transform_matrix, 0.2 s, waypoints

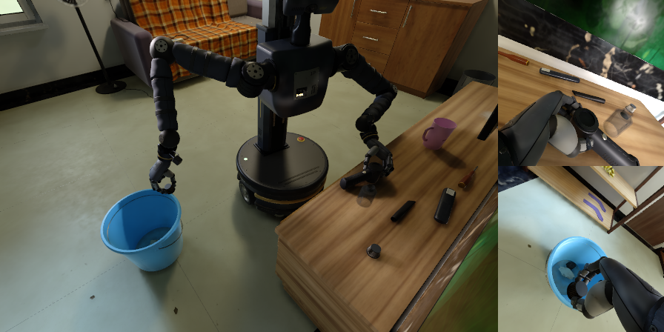R 109 -638 440, 0 20 -98, 9 -98 -19, 26, tips 15 26 124, 24 67 125, 6 67 126, -10 43 56, -22 42 51. L 476 103 505, 44 -75 -50, -86 -51 0, 46, tips 14 -14 124, 21 -74 126, 4 -76 125, -12 -74 122, -27 -72 109. Base. Camera 858 -634 1171, -66 32 -68, 46 89 -2
right matrix: 0.996 0.095 0.004 0.109 0.092 -0.976 0.196 -0.638 0.022 -0.194 -0.981 0.440; gripper: 0.026; thumb: 0.015 0.026 0.124; index: 0.024 0.067 0.125; middle: 0.006 0.067 0.126; ring: -0.010 0.043 0.056; little: -0.022 0.042 0.051
left matrix: 0.252 -0.863 0.438 0.476 -0.434 -0.505 -0.746 0.103 0.865 -0.002 -0.502 0.505; gripper: 0.046; thumb: 0.014 -0.014 0.124; index: 0.021 -0.074 0.126; middle: 0.004 -0.076 0.125; ring: -0.012 -0.074 0.122; little: -0.027 -0.072 0.109
base: 0.000 0.000 0.000

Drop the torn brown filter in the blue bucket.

right matrix: 0.999 -0.043 0.025 0.089 -0.048 -0.979 0.199 -0.674 0.016 -0.200 -0.980 0.407; gripper: 0.011; thumb: 0.019 0.060 0.111; index: 0.021 0.049 0.119; middle: 0.005 0.049 0.117; ring: -0.011 0.043 0.056; little: -0.021 0.041 0.052
left matrix: 0.252 -0.863 0.438 0.476 -0.432 -0.505 -0.747 0.103 0.866 -0.001 -0.500 0.505; gripper: 0.031; thumb: 0.016 -0.052 0.113; index: 0.020 -0.054 0.121; middle: 0.004 -0.066 0.123; ring: -0.012 -0.068 0.121
